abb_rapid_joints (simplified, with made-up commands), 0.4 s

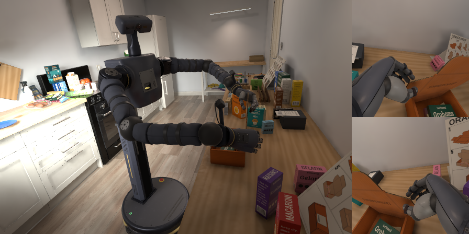R joints 58 29 -36 52 101 -63 4, 701 -169 1032, -19 82 -54, 98 21 -1, 18, tips 16 31 124, 21 64 125, 4 64 125, -13 63 121, -28 65 109. L joints 77 55 -93 99 48 -16 105, 634 132 1038, 17 -83 -53, -98 -21 1, 17, tips 15 -32 124, 21 -64 125, 4 -64 125, -13 -63 121, -27 -65 109. Torso joints 745. Base. Camera 842 -834 1401, -52 77 -38, 85 52 -10
T_ROB_R: MoveAbsJ [57.8,29.3,-36.3,51.7,101.4,-62.8,3.7], v10, fine, tool0;
T_ROB_R: g_MoveTo 18.3;
T_ROB_R: Set_thumb [15.5,30.7,123.7];
T_ROB_R: Set_index [20.7,63.9,124.9];
T_ROB_R: Set_middle [4.0,64.1,125.2];
T_ROB_R: Set_ring [-12.7,63.0,121.3];
T_ROB_R: Set_little [-27.7,64.8,109.2];
T_ROB_L: MoveAbsJ [77.2,54.7,-93.2,99.3,48.3,-15.9,104.8], v10, fine, tool0;
T_ROB_L: g_MoveTo 17.4;
T_ROB_L: Set_thumb [15.1,-31.7,124.0];
T_ROB_L: Set_index [20.9,-63.8,125.0];
T_ROB_L: Set_middle [4.0,-64.4,125.1];
T_ROB_L: Set_ring [-12.6,-63.1,121.4];
T_ROB_L: Set_little [-27.3,-65.1,109.4];
Set_torso [745.0];
Set_base [0.0,0.0,0.0];

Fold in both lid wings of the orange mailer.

T_ROB_R: MoveAbsJ [56.8,28.9,-36.5,52.9,100.9,-61.6,4.3], v30, fine, tool0;
T_ROB_R: g_MoveTo 11.3;
T_ROB_R: Set_thumb [15.4,33.9,123.9];
T_ROB_R: Set_index [20.7,60.8,125.6];
T_ROB_R: Set_middle [4.0,60.9,125.1];
T_ROB_R: Set_ring [-12.7,59.1,121.3];
T_ROB_R: Set_little [-27.7,61.7,109.2];
T_ROB_L: MoveAbsJ [74.9,53.3,-91.0,98.7,45.5,-16.9,106.4], v30, fine, tool0;
T_ROB_L: g_MoveTo 6.3;
T_ROB_L: Set_thumb [16.2,-41.7,122.3];
T_ROB_L: Set_index [20.9,-56.3,124.4];
T_ROB_L: Set_middle [4.0,-60.2,124.5];
T_ROB_L: Set_ring [-12.6,-59.1,121.4];
T_ROB_L: Set_little [-27.3,-61.1,109.4];
Set_base [-0.1,0.0,0.0];
